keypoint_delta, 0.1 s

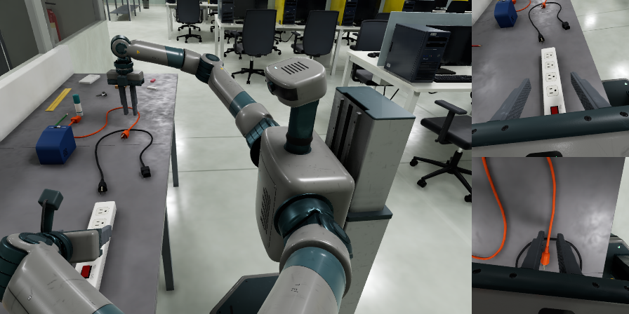R -412 520 1205, 0 100 0, 100 0 -5, 26. L -300 488 483, -15 58 80, 98 0 18, 84. Base. Camera 1453, 2 51 86, 100 -4 0

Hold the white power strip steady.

R501499500 L501500500 B500500500
